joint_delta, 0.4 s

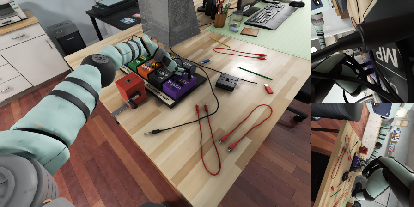R joints 94 125 -80 113 -35 67 28, 442 -367 270, 73 23 -65, -30 95 0, 14, tips 14 21 90, 14 58 92, 5 37 62. L joints 91 45 -99 30 -28 93 -18, 694 201 79, 59 -56 -58, 69 73 0, 1, tips 15 -30 89, 16 -52 91, 5 -36 60. Torso joints 165. Base. Head 28 38. Camera 187 39 484, 53 36 -76, 45 -89 -11

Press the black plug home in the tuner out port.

R500498500499500500501499t500500500i500500500 L500495499490498507498499t501487493i502513494m500500496 B500500500
